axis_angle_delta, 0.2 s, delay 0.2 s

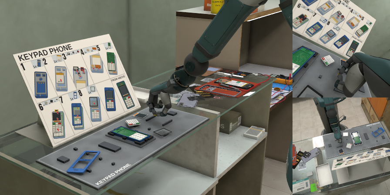R 598 -74 36, 13 16 -98, 91 -41 5, 0, tips 18 35 106, 19 53 108, 7 44 68. Camera 74 1033 534, 43 -84 -33, -89 -45 -1

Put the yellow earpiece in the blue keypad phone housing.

position: 5.1 8.3 -0.2; rotation: -0.15 0.05 0.99 11.8; gripper: 0.0; thumb: 0.0 0.4 -0.2; index: 0.1 -0.4 -0.3; middle: 0.0 0.1 -0.3
